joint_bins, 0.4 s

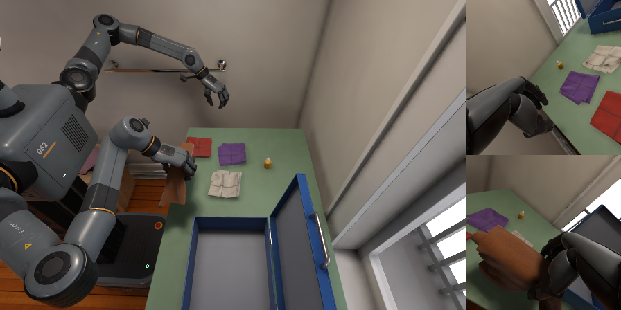R joints 73 49 -73 137 46 -96 99, 453 8 206, 0 0 -100, 100 1 0, 58, tips 17 0 123, 26 75 125, 6 75 125, -15 70 121. L joints 61 108 -81 98 -55 33 149, 534 413 182, 2 0 -100, -94 33 -1, 30, tips 17 -24 123, 26 -70 125, 6 -71 125, -15 -70 121. Torso joints 622. Base. Camera 665 -450 825, -5 65 -76, 100 5 -2

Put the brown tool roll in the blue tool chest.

124 151 142 128 139 139 108 116 128 128 128 128 128 128 128 128 128 128 128 128 128 128 128 128 128 128 128 81 128 128 128 128 128 128 128 128 128 128 128 128 128 128 128 128
